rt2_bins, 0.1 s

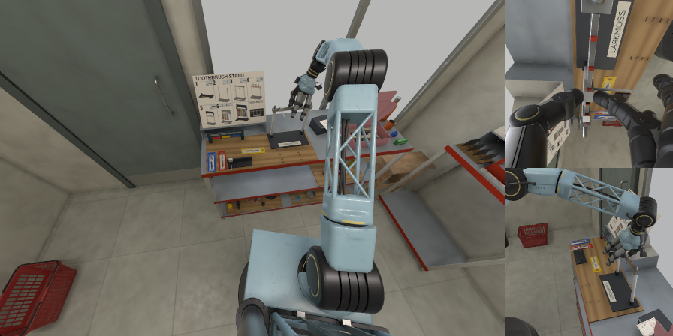R 885 101 254, -13 35 -93, -95 -30 2, 12, tips 0 -19 176, 30 95 176, 0 16 178, -30 94 177. Base. Camera 12 213 843, 57 8 -82, 14 -99 0

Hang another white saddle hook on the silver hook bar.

0 128 128 128 128 128 128 214 128 127 128 128 133 125 128 129 128 128 134 125 128 128 128
